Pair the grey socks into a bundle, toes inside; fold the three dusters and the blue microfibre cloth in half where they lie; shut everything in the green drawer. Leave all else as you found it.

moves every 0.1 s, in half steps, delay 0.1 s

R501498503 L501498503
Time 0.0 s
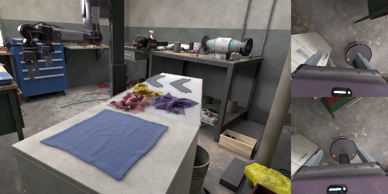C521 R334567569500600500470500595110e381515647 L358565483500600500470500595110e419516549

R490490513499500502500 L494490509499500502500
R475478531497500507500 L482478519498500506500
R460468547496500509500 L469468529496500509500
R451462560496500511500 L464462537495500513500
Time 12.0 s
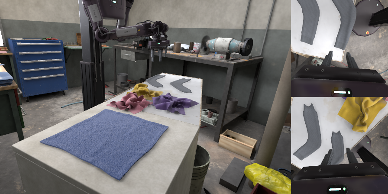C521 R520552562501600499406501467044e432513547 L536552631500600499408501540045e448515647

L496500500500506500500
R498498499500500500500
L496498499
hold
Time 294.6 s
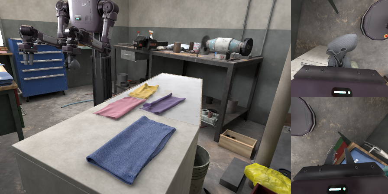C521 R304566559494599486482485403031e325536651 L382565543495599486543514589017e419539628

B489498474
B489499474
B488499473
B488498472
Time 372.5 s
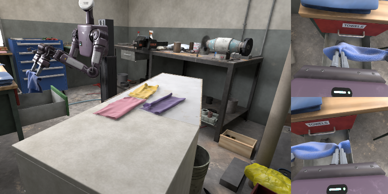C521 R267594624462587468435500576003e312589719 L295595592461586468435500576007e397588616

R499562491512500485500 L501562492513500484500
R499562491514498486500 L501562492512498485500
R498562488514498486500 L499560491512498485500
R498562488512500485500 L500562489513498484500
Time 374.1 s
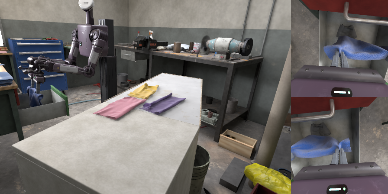C521 R266625619487598488434500575003e318587703 L295625586486598488434500575007e385588626

hold
hold
hold
hold
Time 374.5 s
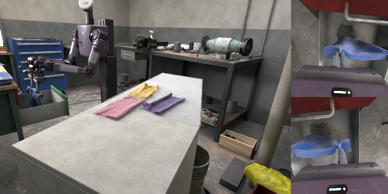C521 R266625619487598488434500575003e318587703 L295625586486598488434500575007e385588626

hold
hold
hold
hold
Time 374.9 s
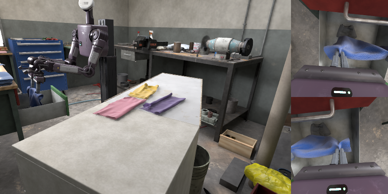C521 R266625619487598488434500575003e318587703 L295625586486598488434500575007e385588626

hold
hold
hold
hold
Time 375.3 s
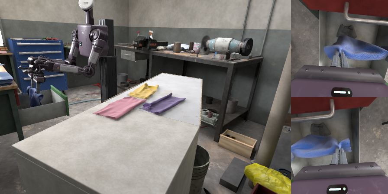C521 R266625619487598488434500575003e318587703 L295625586486598488434500575007e385588626

hold
hold
hold
hold
hold
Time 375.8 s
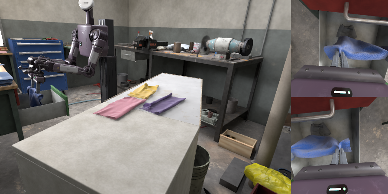C521 R266625619487598488434500575003e318587703 L295625586486598488434500575007e385588626

hold
L502498501500498500500
hold
hold
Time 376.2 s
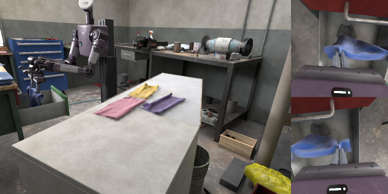C521 R266625619487598488434500575003e318587703 L295625586486598488433500575007e385588626

hold
hold
Le487496501
Le487496501
Le487496501
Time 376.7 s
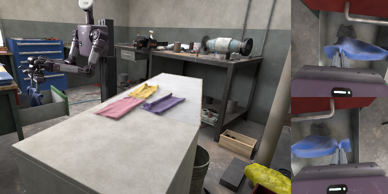C521 R266625619487598488434500575003e318587703 L295625586486598488433500574007e385588626

Le487496501
R499498502500498500500 L500498500500502500500e486496503
R500500500502490501500 L502500501499514497500e484496502
R502502501504480500500 L501502503498526495500e481498503
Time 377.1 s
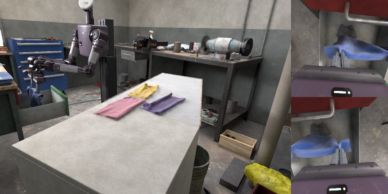C521 R266625619487598488433500574003e318587703 L295625586486598488434499575007e385587626

R502504501504476500500 L502504501498532493500e483498504
R502502501504474500500 L502502501498532493500e485498505
R502502501506474502500 L502502501498532495500e483496504
R502502501506474502500e493492484 L502502501498532495500e483494504
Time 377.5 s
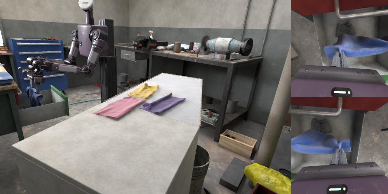C521 R266626619489599489421498562003e318587701 L295626586488599491452503588007e383587626

R501504503504474500500 L502502501496532494500e483496500
R501502503504476500500 L503502499496532494500e481494499
R502502501504484500500 L502502501498520495500e484496502
L502498501e490500505
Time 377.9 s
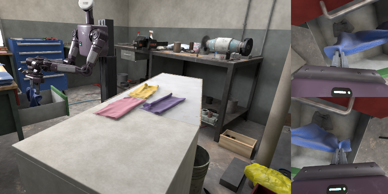C521 R266627619490599491411495545003e317586699 L295627586490599491474506597007e381585625

Le491500507
Le490500509
hold
hold
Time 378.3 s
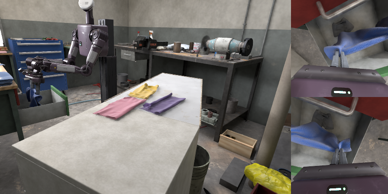C521 R266627618491599492410495543003e317585699 L295627586490599491477506597006e381585625

hold
hold
hold
hold
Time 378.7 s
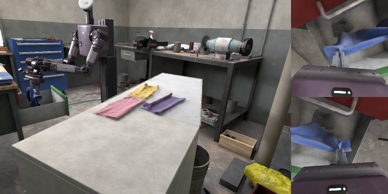C521 R266627618491599492410495543003e317585699 L295627586491599491477506597006e381585625

hold
R501500503 L501500503
R503514503501500498500 L503512503503502499500
R505530504504500495500 L506526502503502497500
R507536505507500494500 L509530506504500495500
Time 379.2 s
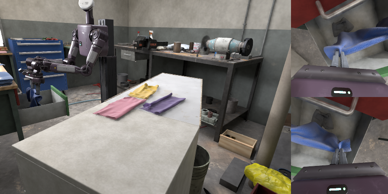C521 R266628619491599492410495543003e317585699 L295628586491599492477506597006e380585625

R509530506505500493500 L510526508504500495500
R513526510504498495500 L512522509
R515524512 L515520512501500498500
R517522517 L518518515
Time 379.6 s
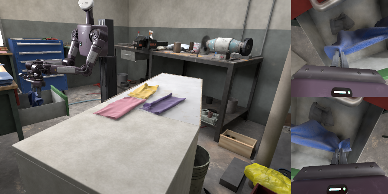C521 R268636620496600496410498543003e317585699 L297635587494600495478504597006e380586627

R521518519 L521518519
R524518520501500498500 L524516522502500501500
R525514523 L525514523503500499500
R528512528 L529512524
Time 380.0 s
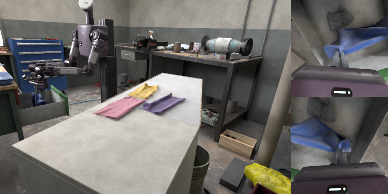C521 R272641623496600497410498543003e320587703 L301639591494600495477503597006e385588630

R528510528 L528510526
R519504518 L519504518
R507500505501500498500
hold
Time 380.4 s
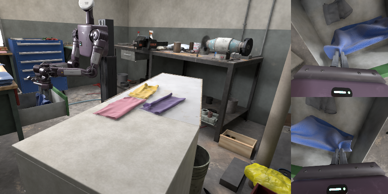C521 R278643629497600497410498543003e324590708 L307641596495600496477503597006e390590632

hold
hold
hold
hold
hold
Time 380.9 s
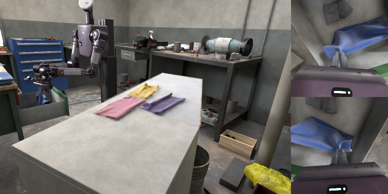C521 R278643628498600497410499543003e324590707 L307641596495600496477503597006e390590632

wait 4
Le507502503
hold
Le507502505
hold
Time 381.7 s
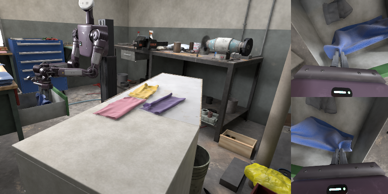C521 R278643628497600497410499543003e324590707 L307641596495600496477503597006e392590632

hold
hold
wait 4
Le486496497
R503502503 L503502503501500498500
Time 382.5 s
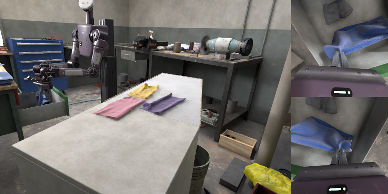C521 R278643628497600497410499543003e324590707 L307641596495600496477503597006e392591633

R509512510503502497500 L507512509504500495500
R515522517507504492500 L514522514507502492500
R517526517510504491500 L517528517511502489500
R516528515509504493500 L515530517511500489500
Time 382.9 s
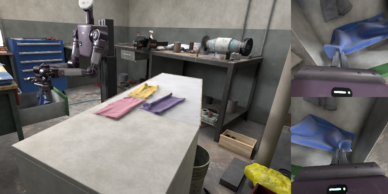C521 R279646630500600500410500545003e325590707 L308644597499600499477501597006e391590633

R514526514507504492500 L511528515508500490500
R512526513508504490500 L513528516508500490500
R512528513510506491500 L514528514511498489500e481492493
R511528511510508491500 L510528513511496489500e479490488
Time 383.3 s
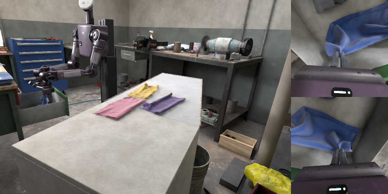C521 R282653633508599508412503548003e325589705 L311652601508599507477495597006e387589634

R511528511511508489500 L508528512508496490500e479488483
R511528511511508489500 L511528511508496490500e480488479
R509528510510508491500 L509528510511496489500e479490472
R508524507509508493500 L507524509510496491500e480488469
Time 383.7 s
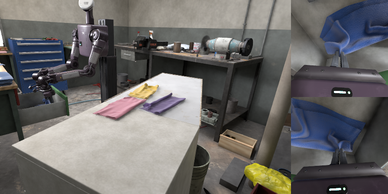C521 R284659635516598514415506553003e323588702 L313658603516598513474491596006e384588634

R505512504506506496500 L506514507
hold
R502498501
hold
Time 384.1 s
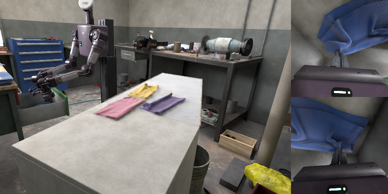C521 R285662636520596518418506557003e322587700 L314661604520596517472489595006e382587631

hold
hold
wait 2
R499498502
hold
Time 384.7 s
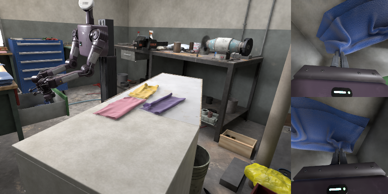C521 R285662636520596518418506557003e322587700 L314661604520596518472488595006e381587630

hold
R499496497 L500496500
R489480489493498506500 L491480490495500507500
R482462480487496512500 L480464479489500513500
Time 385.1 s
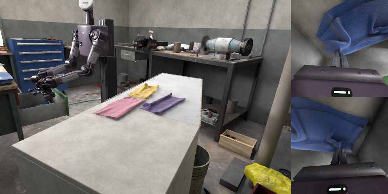C521 R285662635519597517418506556003e321587699 L314660604519597517472489595006e381587630

R478456479485496516500 L477458476485500516500
R477456476485496516500 L477458476485500516500
R475456475483496515500 L475458475485498516500
R475454477485496516500 L475458475485498516500
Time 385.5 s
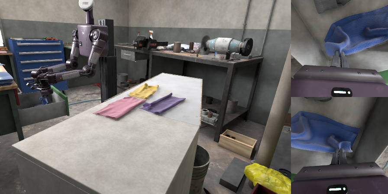C521 R280652630507600507415503553003e322588703 L308651598507600507473496596006e384588631

R476454478489496513500 L477456476489500513500
R477454476490496509500 L476454478492500510500
R473452476493496508500 L475452475493500508500
R475450477494498509500 L475452475493500508500
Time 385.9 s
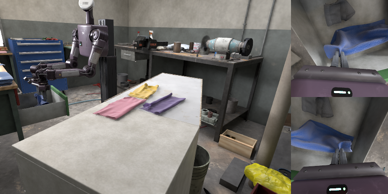C521 R274642625498600498414499551003e321588704 L303642593498600499472501596006e385588629

R477450476493498508500 L475452475493500508500
R476454478493496508500 L476456478493500508500
R478462480493496508500 L478462479493500508500
R478470480494496509500 L479470481493500508500
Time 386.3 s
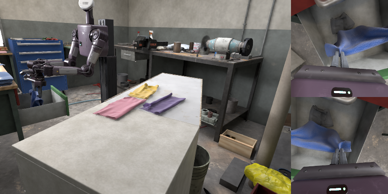C521 R268632620492599493413497549003e318586701 L297632588492599494472504596006e382587627

R479476481495498507500 L481476482493500506500
R482482485 L483482483
R484486485497500501500 L485488483497500501500
R485490488 L486490486
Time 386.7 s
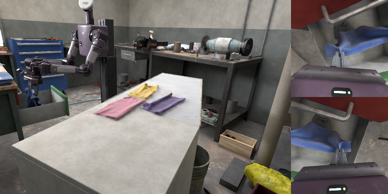C521 R263628616489599490412495548003e315585698 L292628583489599490472506596006e380585624

R492494493499500502500 L492494493497500501500
R499498497499500502500
hold
R501498503
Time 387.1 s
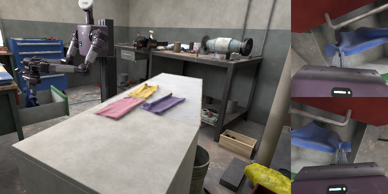C521 R262627614488599489412495548003e314583697 L291627582488599489472507596006e378584622

hold
hold
hold
hold
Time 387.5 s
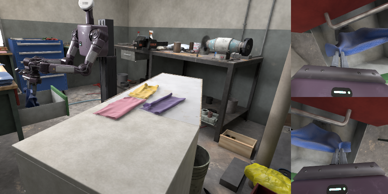C521 R262627614488599489412495548003e314583697 L291627582488599489472507596006e378584622

hold
hold
hold
hold
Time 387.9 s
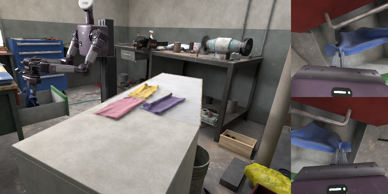C521 R262627614488599489412495548003e314583697 L291627582488599489472507596006e378584622

hold
hold
hold
hold
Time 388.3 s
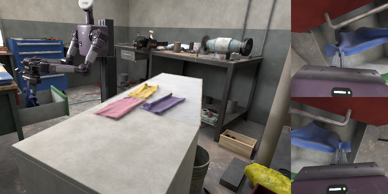C521 R262627614488599489412495548003e314583697 L291627582488599489472507596006e378584622

hold
hold
hold
hold
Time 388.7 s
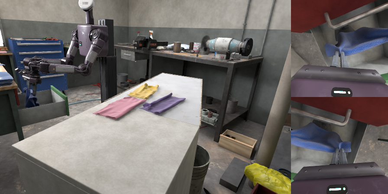C521 R262627614488599489412495548003e314583697 L291627582488599489472507596006e378584622

hold
hold
hold
hold
hold
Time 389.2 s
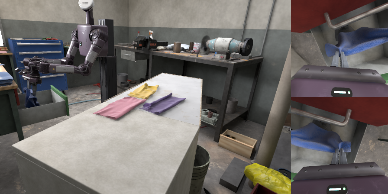C521 R262627614488599489412495548003e314583697 L291627582488599489472507596006e378584622

hold
hold
hold
hold
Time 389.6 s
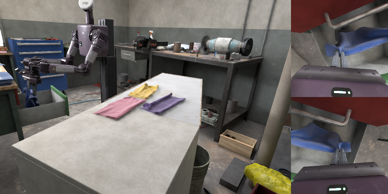C521 R262627614488599489412495548003e314583697 L291627582488599489472507596006e378584622

hold
hold
hold
R508506497503500499500 L508508497503500499500
R516516493503500497500 L515518495503500497500
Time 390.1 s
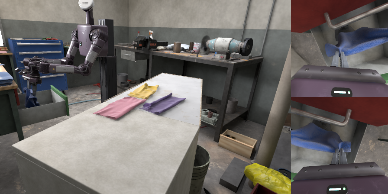C521 R262627614488599489412495548003e314583697 L291627582488599489472507596006e378584622

R519520497503500497500 L519522497503500497500
R518522503503500497500 L516522502501500496500
R517524511504500495500 L517522511504500495500
R518526515504500495500 L519524518504500495500
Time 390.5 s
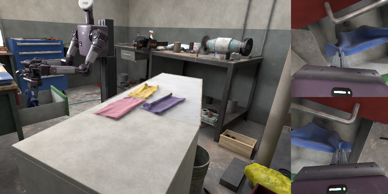C521 R265632613491599492412495548003e314583696 L294632581491599492472505596006e379584622

R520528521504498495500 L520528521504500495500
R522528526505500493500 L521528523505500493500
R520526525505502493500 L520528525505500493500
R518528524507502494500 L518528524507500494500
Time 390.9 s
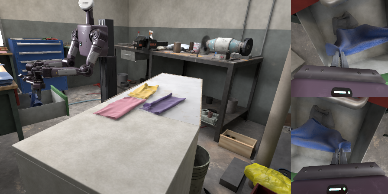C521 R269638617495600496412498548003e317585698 L298638585495600496473503596006e381586624

R517528524507504494500 L518528524507500494500
R516528526507504494500 L517528524505500493500
R518530526507504494500 L517528524505500493500
R518530526507506494500 L518528524507500494500
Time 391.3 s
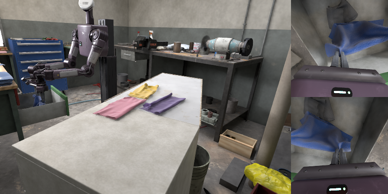C521 R273644622500600500413500550003e319586700 L302645590500600500473500596006e383587627

R518528524507504492500 L518528524507500492500
R521528523508504490500 L520530525508500490500
R521530523508504490500 L520530525510500491500
R519530523510504491500 L521530523510500491500
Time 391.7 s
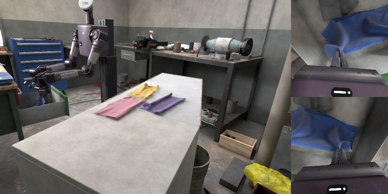C521 R277651628507600506415502553003e321587701 L306652595506600505472497596006e383587628

R519528523510504491500 L519528523511500489500
R518526520508506490500 L518526520511500489500
R519526518510506491500 L517524517508500490500
R518524515510504491500 L518524515508500490500
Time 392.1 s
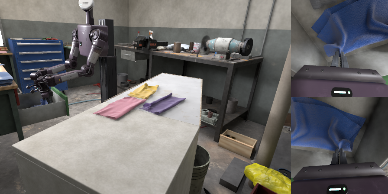C521 R281658632514598512417505556003e321587700 L310658600514598513472491596006e381587629

R516524515510504491500 L518524515510500491500
R516524515511504489500 L516524515510500491500
R515522512510504491500 L513522511510500491500
R513520511510504491500 L511518511508500490500
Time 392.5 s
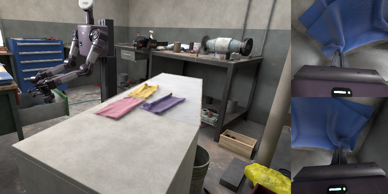C521 R285664635522595520420506559003e320585697 L314664603522596520471487595006e379585628

R506510507 L508510507505500493500
hold
hold
hold
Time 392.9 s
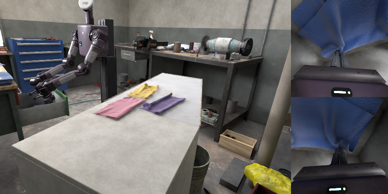C521 R286667637526594524421507561003e318584695 L315667605527594523471485594006e376584626

R510502508503504497500 L512502509502494494500
R518506514509506495500 L519506516504490489500
R520508514511506494500 L521508517505488487500
R515508512509506493500 L518506514504488489500
